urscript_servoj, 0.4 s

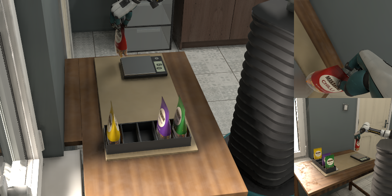R joints 9 45 95 26 -65 6, 481 -527 204, -2 -26 -96, 100 -9 0, 0, tips 15 37 124, 20 52 126, 4 51 124, -12 48 122, -28 49 109. Torso joints 339. Base. Camera 1298 775 991, -48 -64 -60, -81 58 2
servoj([0.1491, 0.7932, 1.6601, 0.4606, -1.1282, 0.1109])
rq_move(255)
set_thumb([0.015, 0.037, 0.124])
set_index([0.020, 0.052, 0.126])
set_middle([0.004, 0.051, 0.124])
set_ring([-0.012, 0.048, 0.122])
set_little([-0.028, 0.049, 0.109])
set_torso([0.339])
set_base([0.000, 0.000, 0.0000])

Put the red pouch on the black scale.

servoj([-0.2104, 0.9907, 1.9525, 0.5444, -0.9621, 0.2546])
set_thumb([0.017, 0.050, 0.119])
set_index([0.020, 0.042, 0.122])
set_ring([-0.012, 0.046, 0.121])
set_little([-0.028, 0.050, 0.109])
set_base([0.000, 0.000, 0.0001])
